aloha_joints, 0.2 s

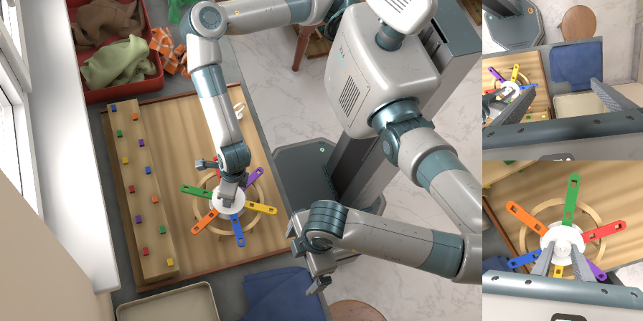R joints 103 -6 -113 95 -78 65 125, 491 146 119, 0 0 -100, -50 -87 0, 38. L joints -5 120 15 121 121 -82 34, 417 442 367, 0 0 -100, 0 100 0, 128. Torso joints 654. Base. Camera 717 677 1465, -20 -42 -89, -95 29 7
[-0.081, 2.100, 0.267, 2.110, 2.108, -1.439, 0.598, 1.00, 1.796, -0.102, -1.978, 1.658, -1.368, 1.129, 2.187, 0.29, 0.654, 0.000, 0.000, 0.000]

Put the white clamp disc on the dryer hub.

[-0.082, 2.101, 0.267, 2.109, 2.108, -1.439, 0.598, 1.00, 1.795, -0.101, -1.979, 1.660, -1.368, 1.128, 2.188, 0.40, 0.654, 0.000, 0.000, 0.000]
